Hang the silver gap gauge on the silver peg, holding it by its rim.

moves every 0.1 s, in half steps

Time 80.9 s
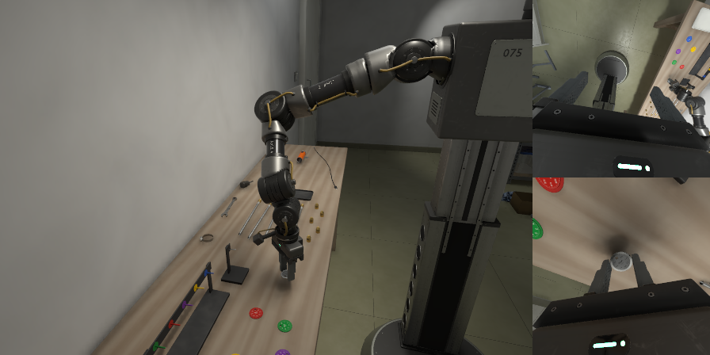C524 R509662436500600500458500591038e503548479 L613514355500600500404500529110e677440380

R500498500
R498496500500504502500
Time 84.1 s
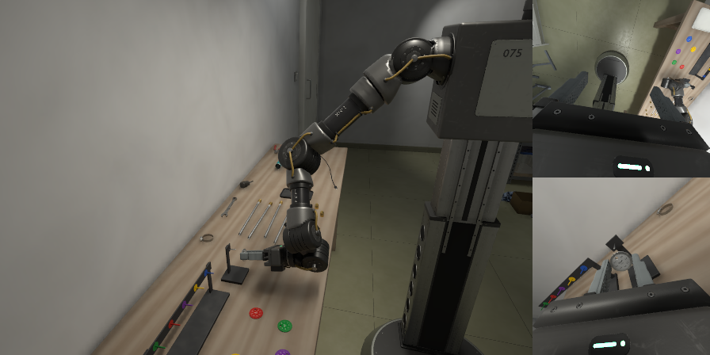C524 R476647442406517528533548581038e520579465 L613514355500600500404500529110e677440380

R483486506499502513500
hold
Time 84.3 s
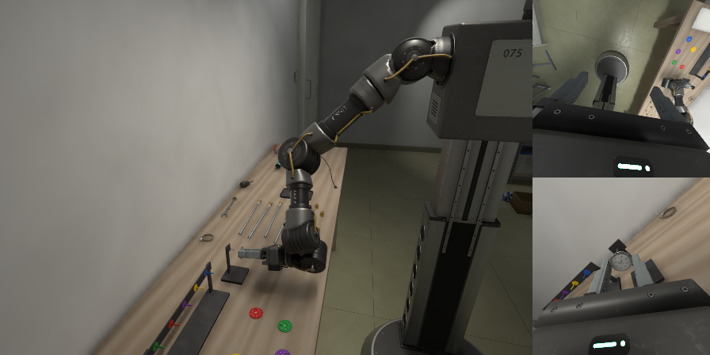C524 R474646443405514529532549581038e520578464 L613514355500600500404500529110e677440380

R496498501500500502500
hold
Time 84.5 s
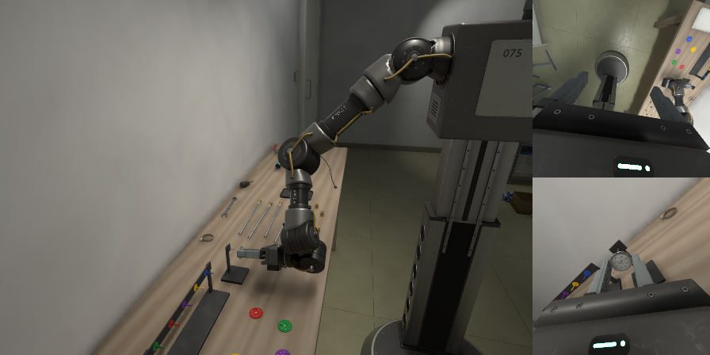C524 R474646443405513529531549581038e520578464 L613514355500600500404500529110e677440380

hold
R495500503
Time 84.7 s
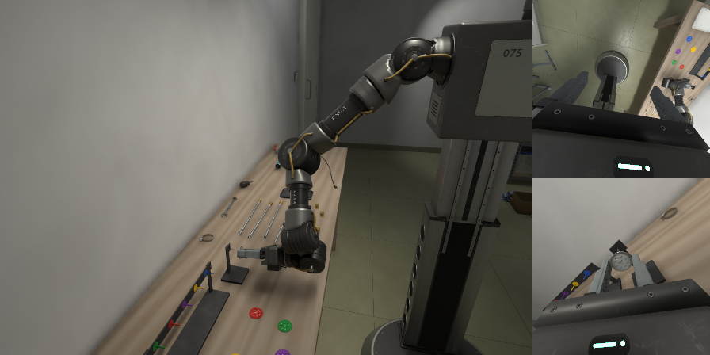C524 R474646443405513528531549581038e520578464 L613514355500600500404500529110e677440380

R489502506
R485502507
